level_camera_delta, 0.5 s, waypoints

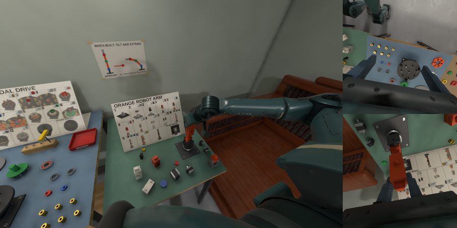R 100 413 438, -19 87 46, -93 0 -37, 32. L -456 244 -6, 0 100 0, -93 0 -37, 110. Base. Head -22 38. Camera 622, 0 62 79, 100 0 0

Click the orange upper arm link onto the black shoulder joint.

R500526500500500500468 L500500500 B500500500 E500500
